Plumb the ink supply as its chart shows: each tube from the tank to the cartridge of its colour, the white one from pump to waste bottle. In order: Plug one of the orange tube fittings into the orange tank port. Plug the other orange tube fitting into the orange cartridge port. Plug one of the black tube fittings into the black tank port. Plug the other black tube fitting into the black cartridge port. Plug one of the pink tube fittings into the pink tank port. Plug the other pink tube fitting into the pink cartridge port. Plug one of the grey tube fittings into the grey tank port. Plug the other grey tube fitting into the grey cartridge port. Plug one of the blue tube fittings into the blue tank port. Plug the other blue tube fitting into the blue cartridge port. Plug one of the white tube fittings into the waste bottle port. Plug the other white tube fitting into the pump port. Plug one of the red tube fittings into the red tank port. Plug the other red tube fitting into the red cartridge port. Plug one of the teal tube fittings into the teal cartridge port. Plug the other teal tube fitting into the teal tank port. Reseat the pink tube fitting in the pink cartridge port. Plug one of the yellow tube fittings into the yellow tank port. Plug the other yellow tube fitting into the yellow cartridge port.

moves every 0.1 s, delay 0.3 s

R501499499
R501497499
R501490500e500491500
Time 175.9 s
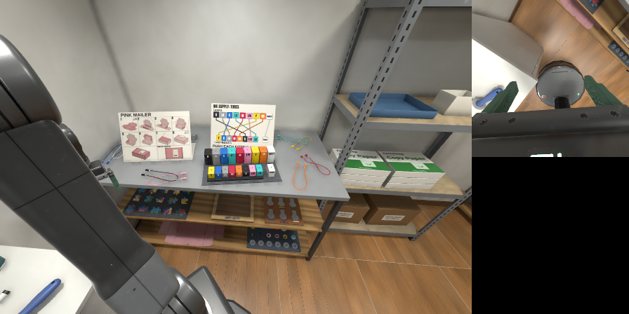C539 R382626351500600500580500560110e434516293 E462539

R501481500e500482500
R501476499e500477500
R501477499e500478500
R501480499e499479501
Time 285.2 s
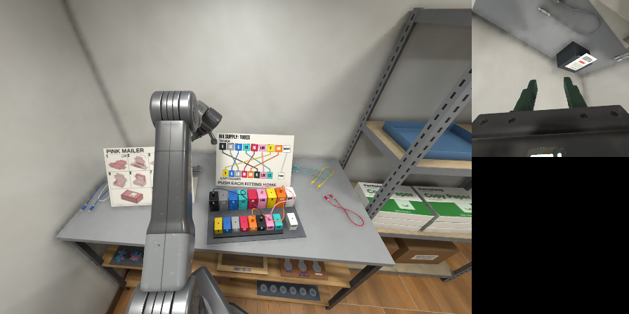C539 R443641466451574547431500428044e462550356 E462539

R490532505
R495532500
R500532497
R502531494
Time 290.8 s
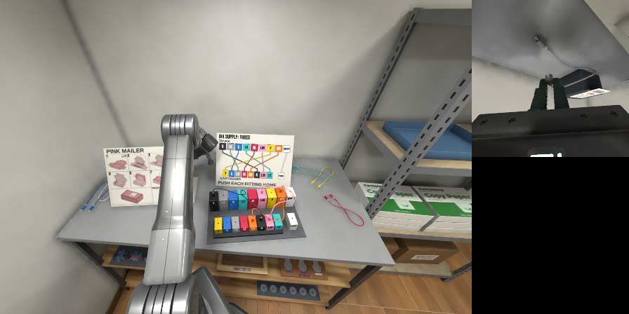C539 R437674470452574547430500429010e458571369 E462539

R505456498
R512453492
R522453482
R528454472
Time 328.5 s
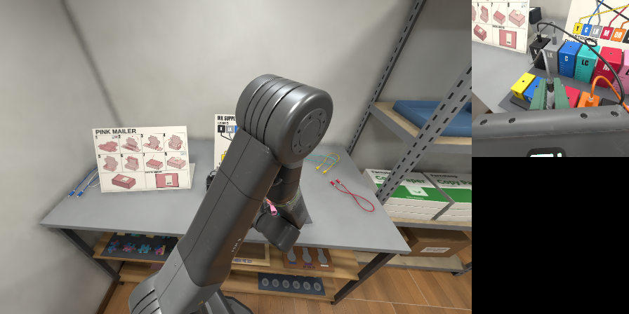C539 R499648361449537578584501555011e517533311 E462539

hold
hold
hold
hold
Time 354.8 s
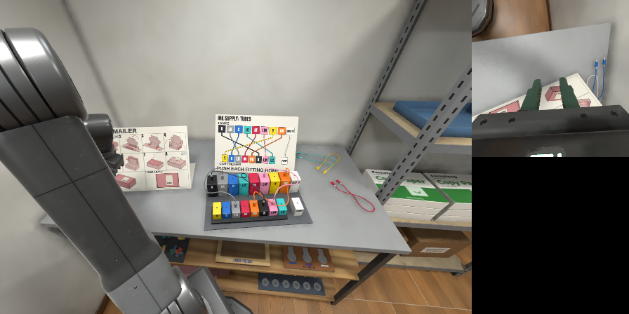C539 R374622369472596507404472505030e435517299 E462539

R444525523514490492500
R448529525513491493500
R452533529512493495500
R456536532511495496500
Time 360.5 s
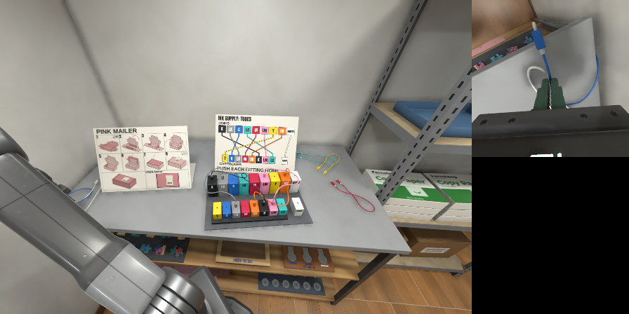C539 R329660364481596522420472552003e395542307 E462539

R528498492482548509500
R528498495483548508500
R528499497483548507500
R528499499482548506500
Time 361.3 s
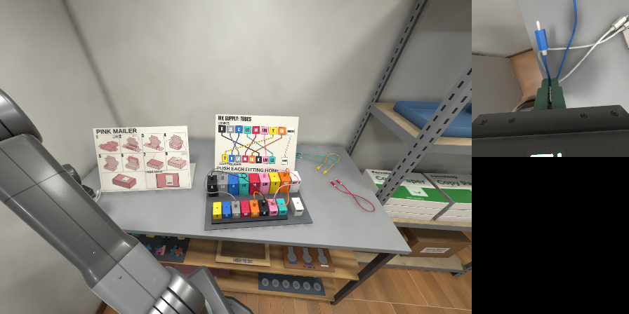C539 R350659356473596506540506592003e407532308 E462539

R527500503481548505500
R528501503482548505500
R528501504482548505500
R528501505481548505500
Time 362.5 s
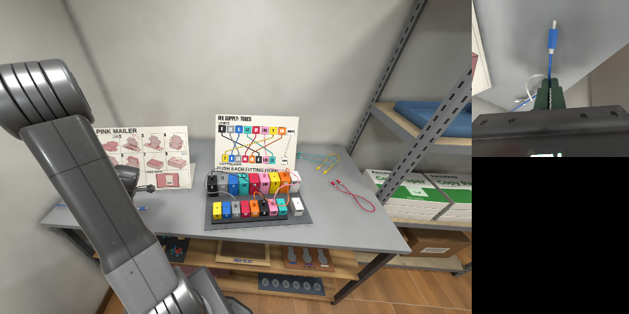C539 R385661362456590507536525410003e428526316 E462539

R539513501491516496500
R500496498502496500500 B500500500
hold
hold
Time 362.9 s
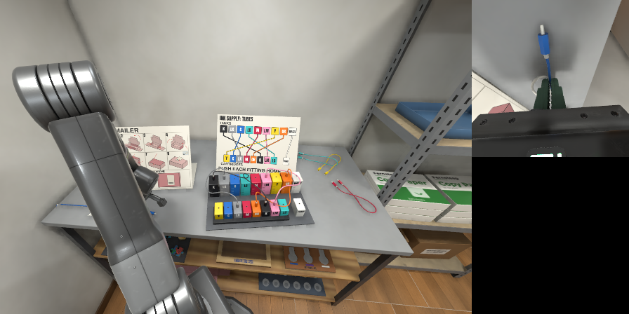C539 R396667368453587512477501403003e435529325 E462539

hold
hold
R508500498
R507500498
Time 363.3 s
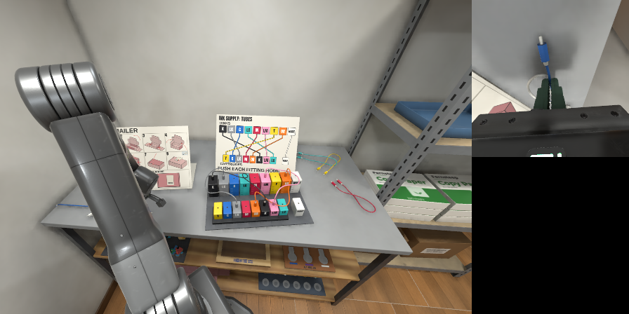C539 R392665368450586512483504402003e432528324 E462539

R506500498
R505500498
R504499498
hold
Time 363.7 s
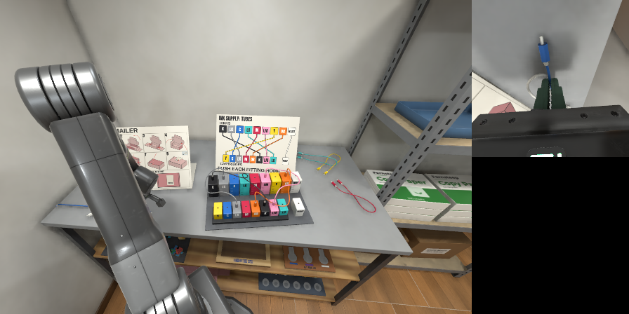C539 R391665368451586512483504402003e432529324 E462539

R504500499
R503500499
R503500499
R503499499
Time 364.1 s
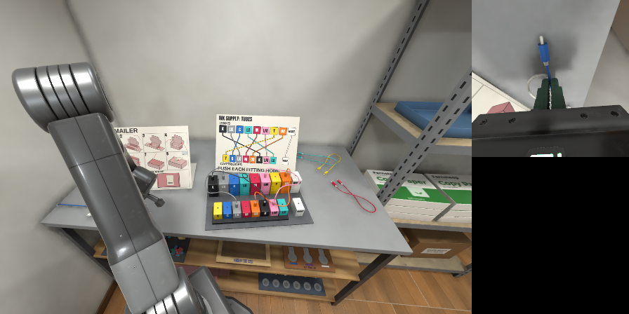C539 R390665367451586512483504402003e431528323 E462539

hold
R503500499
R501502499
R498504500
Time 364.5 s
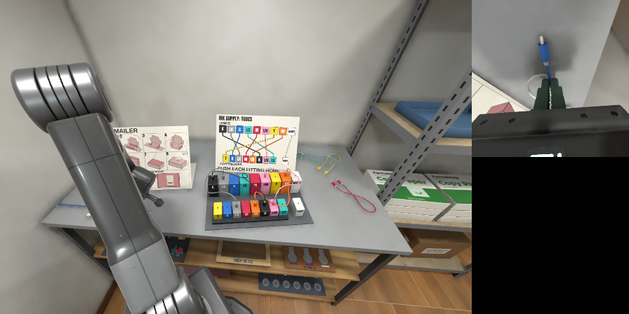C539 R390665368451587512483504402003e431529323 E462539

R494505500
R493506500
R494505499
R496503500
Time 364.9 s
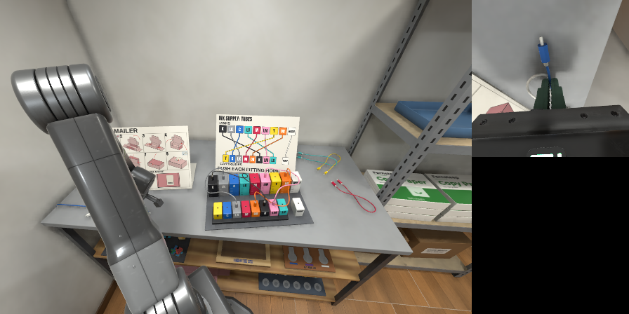C539 R389666368452587512483504402003e429529324 E462539

hold
R499499499
hold
hold
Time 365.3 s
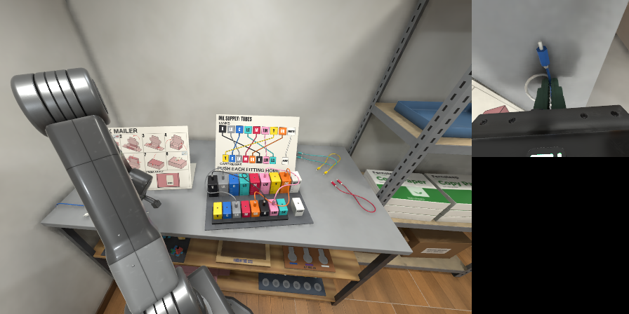C539 R386669368452587512483504402003e427531325 E462539

hold
hold
R499500499
hold
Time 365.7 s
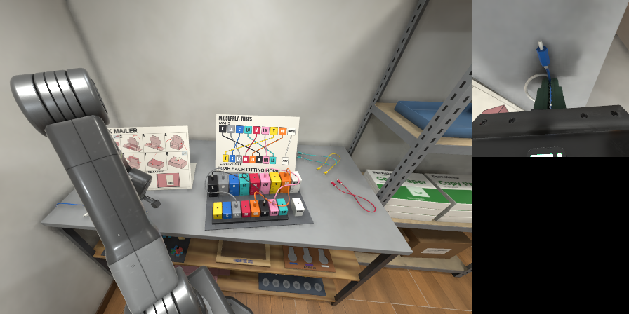C539 R386669368452587512483504401003e426531325 E462539

hold
hold
hold
hold
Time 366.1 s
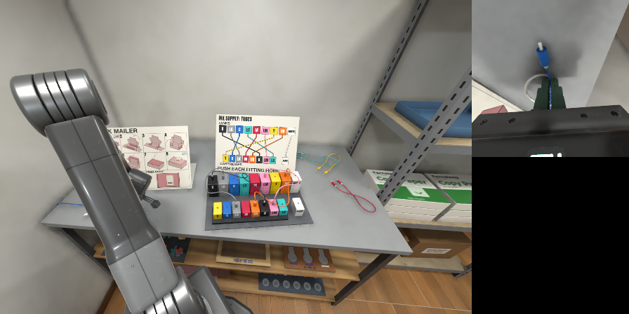C539 R386669368452587512484504401003e426531325 E462539

hold
hold
hold
hold
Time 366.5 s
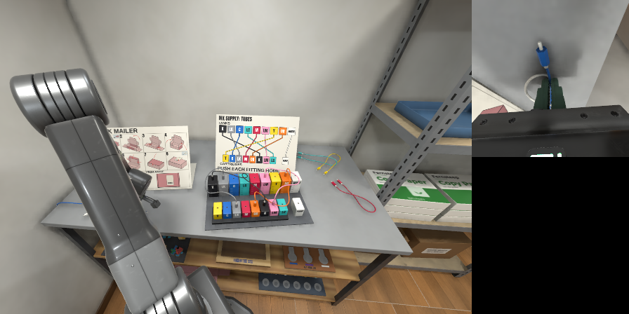C539 R386669368452587512484504401003e426531325 E462539

hold
hold
hold
hold
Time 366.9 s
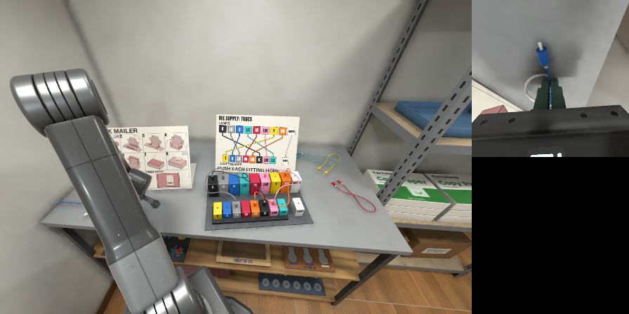C539 R386669368452587512484504401003e426531325 E462539

hold
R500499499500500500518
hold
hold
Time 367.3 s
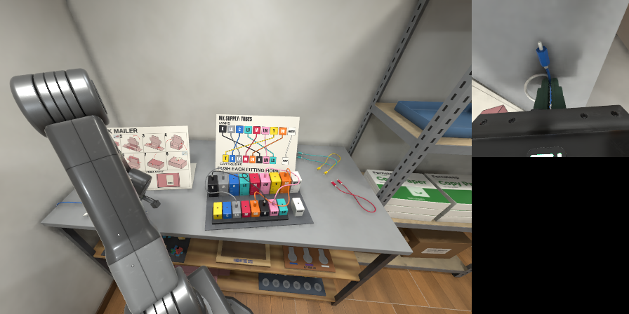C539 R386669368452587512484504401003e426531325 E462539

hold
hold
hold
hold
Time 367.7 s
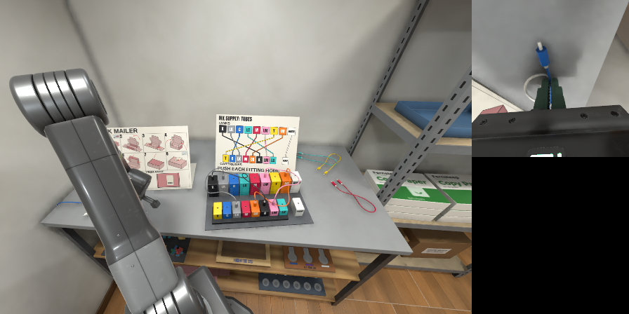C539 R385669368452587511484504401003e426531325 E462539

R503496499
R505491498
R506486498502495499500
R506483498503488498500
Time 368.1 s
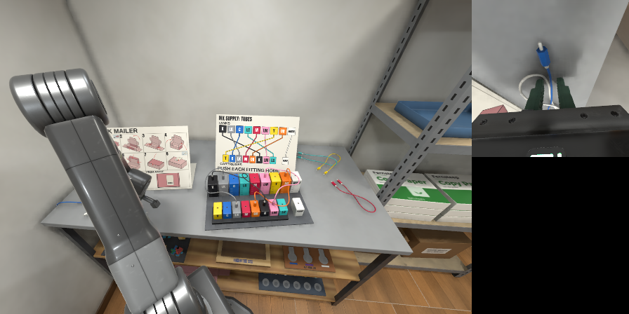C539 R385669368452587511484504401021e426531325 E462539

R505485498505477497500
R504489498506466495500
R502493499507459493500
R501494500507456493507
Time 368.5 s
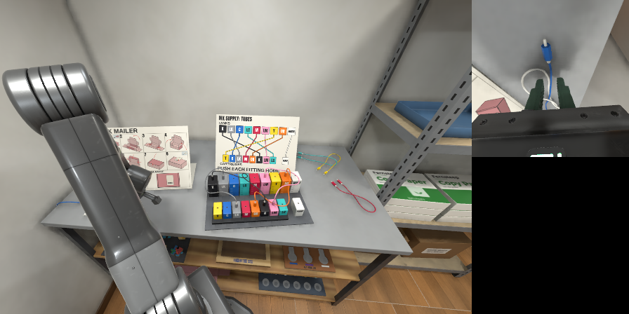C539 R387664367453588510492506401021e429528322 E462539

R500495499507456493500
R501495499506456493500
R500495499504457492500
R500495499503457492500
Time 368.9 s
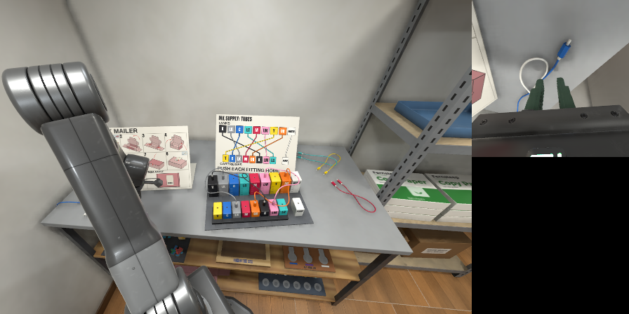C539 R388660367460591493547514413021e429528322 E462539

R499496499502458492500
R499496499501458492500
R499496499499459491500
R499496499497459490500
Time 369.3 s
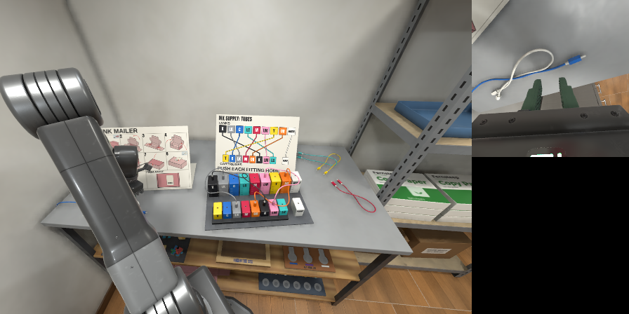C539 R388658367480596479591511460028e424531323 E462539

R498496500496460489500
R498497500495461489500
R498497499493463487500
R498497499492464486500
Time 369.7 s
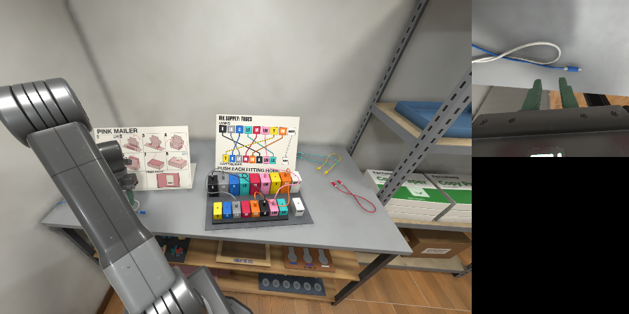C539 R388656367507596474598498521028e416535324 E462539

R497497500490465485500
R497497500489467484500
R498499500488469482500
R499501500487472481500
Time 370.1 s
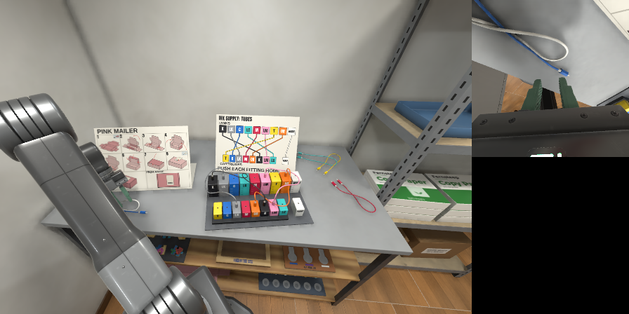C539 R387655367539589477570487570028e405543323 E462539

R501503500488477482500
R502504500489482484500
R504506499492489489500
R506509499496495495500
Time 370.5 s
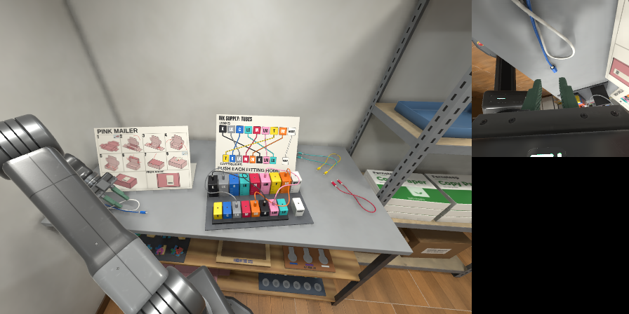C539 R386655368571569488524492597028e390556322 E462539

R506506500
R503502500
hold
hold
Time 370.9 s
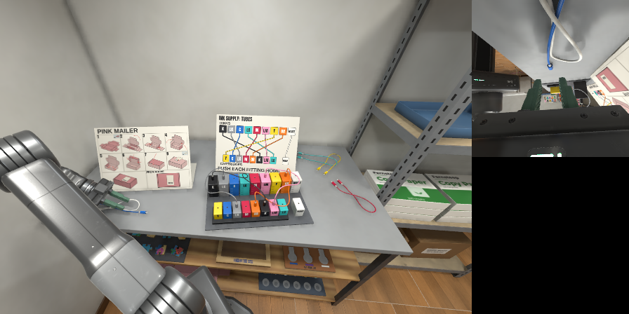C539 R387658367581559493509500600028e387561323 E462539

R504502499
R509505499500499499500
R516510498
R521515497500498500500
R524517497
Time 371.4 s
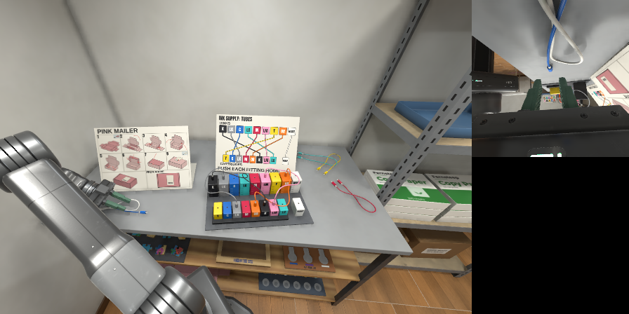C539 R388659367581559493509500600028e386561323 E462539

R523516498
R518512499500500500500
R512507499
R506503499
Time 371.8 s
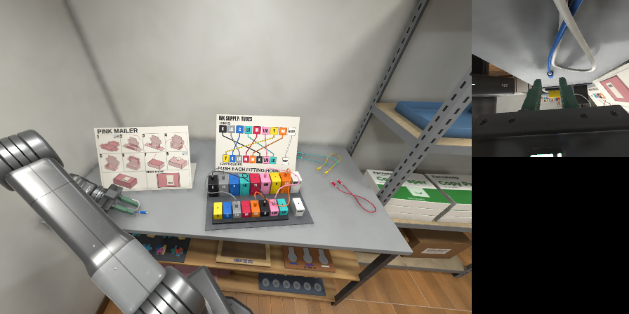C539 R397665366581558495507500600028e388561325 E462539

hold
R501500500500500500472
hold
hold
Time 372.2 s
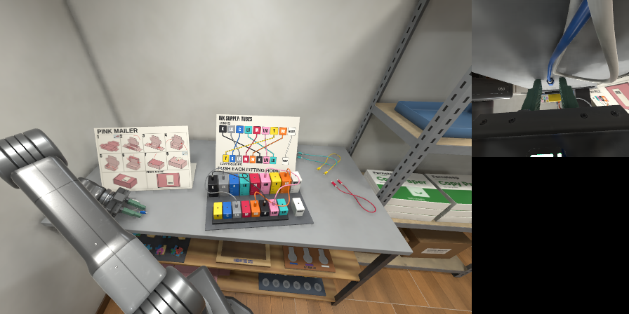C539 R401668366581558495507500600028e388562326 E462539

hold
hold
hold
hold
hold
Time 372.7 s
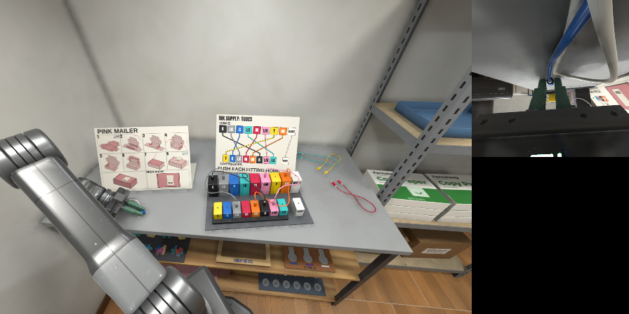C539 R400668366581558495507500600011e388562326 E462539

R499496500
R496491499501499501500
R491482499502499503500
R486474498503498505500
R480466498505497508500
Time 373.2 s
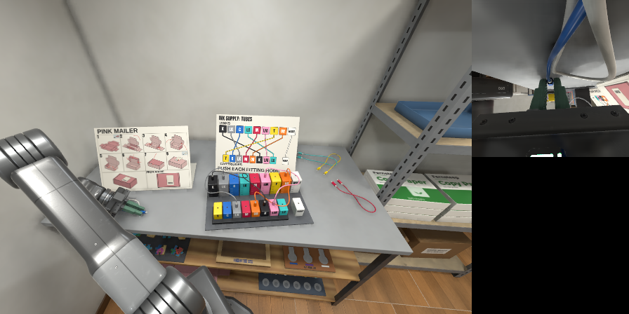C539 R400667366581558495506500600011e388560325 E462539

R476461498507498511500
R473459498509500514500
R472460499511501517500
R470460499511502520500
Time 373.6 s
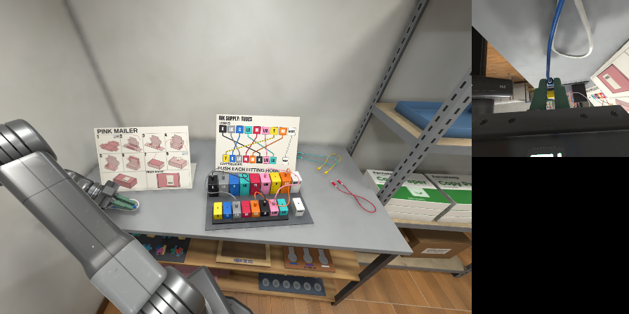C539 R391653366574567502503493600011e393549318 E462539

R469460499511504521500
R468461500511506522500
R466463501511506523500
R464466501509507524500
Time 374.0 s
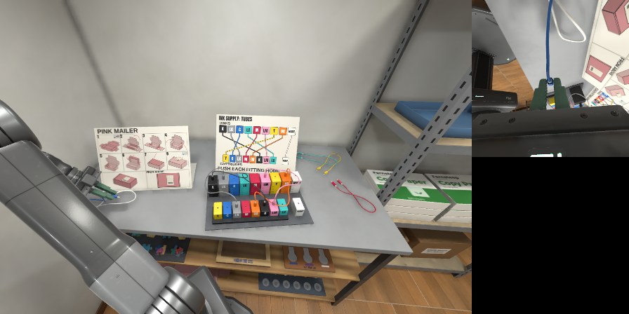C539 R380639366557581511509480598011e400539310 E462539

R462468503508508524500
R461470504507508524500
R459471505507508523500
R458473505505508523500
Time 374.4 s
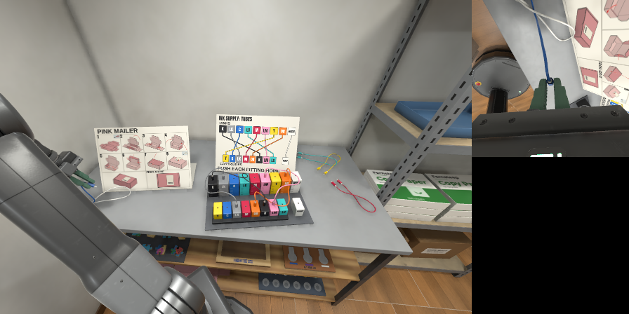C539 R362622367525594522530471591011e412527301 E462539

R457474506504508522500
R458474506503508522500
R460473506503508521500
R463468506502507520500
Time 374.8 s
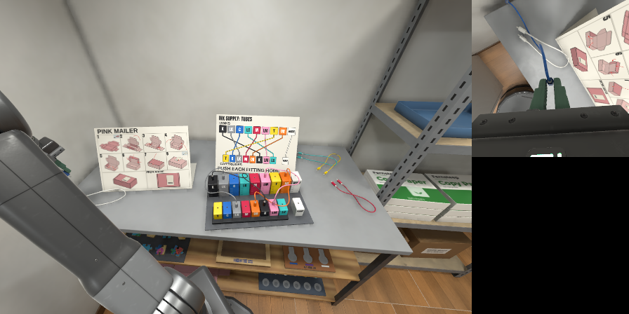C539 R347612369500596528547476585011e414525299 E462539

R467464505502506519500
R473459505502505518500
R478455504503504517500
R485451503503502513500
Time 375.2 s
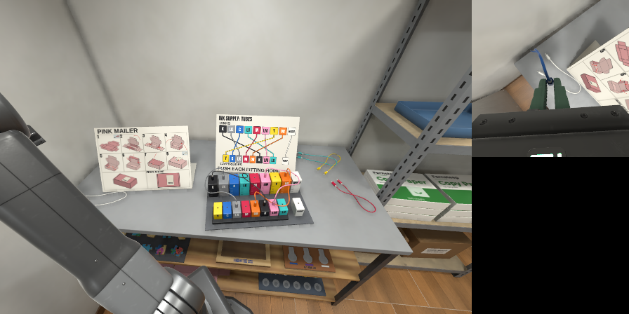C539 R329599372476591533562489578011e415525298 E462539

R491448502503501508500
R496449501501500504500
R497452501
R498457501
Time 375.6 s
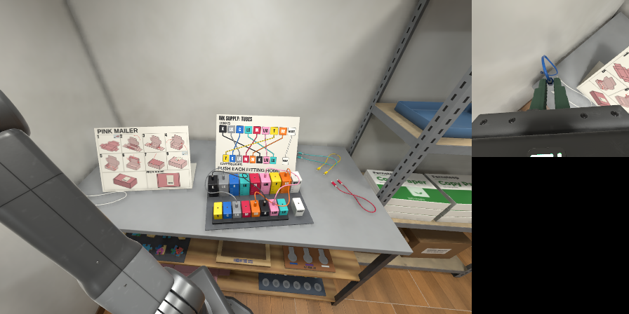C539 R320577374458583538567499574011e418523296 E462539

R499465500
R500475500
R501485500
R501493500
